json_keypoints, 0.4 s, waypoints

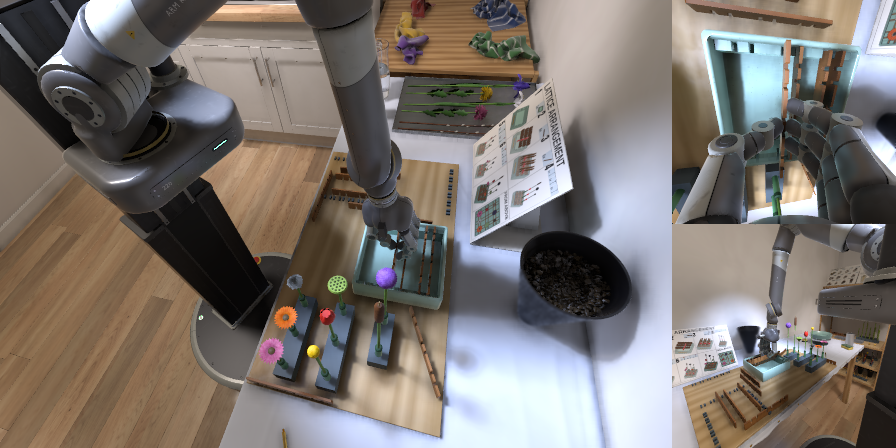R 472 263 117, 18 9 -98, 90 39 20, 0, tips 0 -13 175, 30 11 178, 0 11 178, -30 11 178. Base. Camera 682 -148 835, -42 42 -80, 79 60 -10
{"arm": {"points": [450.4, 253.0, 234.1, 462.7, 259.2, 114.5, 481.0, 267.1, 118.5], "thumb": [0.0, -12.6, 175.4], "index": [30.3, 11.0, 177.8], "middle": [0.0, 11.0, 177.8], "ring": [-30.3, 11.3, 177.6]}, "base": [0.0, 0.0, 0.000]}

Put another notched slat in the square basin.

{"arm": {"points": [449.2, 252.3, 231.0, 461.6, 259.0, 111.4, 479.6, 266.6, 115.4], "thumb": [0.0, -3.1, 171.5], "index": [30.3, 6.9, 176.4], "middle": [0.0, 5.8, 175.5], "ring": [-30.3, 7.0, 175.9]}, "base": [0.1, 0.0, 0.000]}
